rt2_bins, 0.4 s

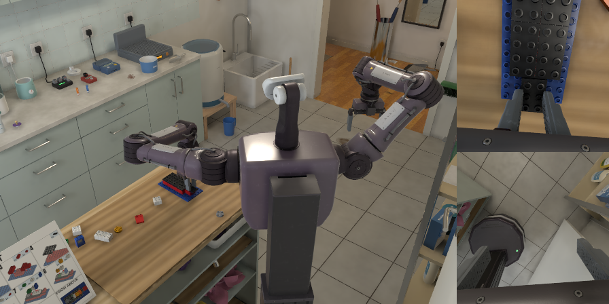R 422 -380 335, 0 0 -100, 0 -100 0, 110. L 444 330 58, 0 0 -100, 73 -68 -1, 24. Base. Camera -1078 221 1270, 82 -3 -56, -5 -100 -2

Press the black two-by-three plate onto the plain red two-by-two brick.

0 128 128 128 128 128 128 0 129 127 128 128 128 128 255 128 128 128
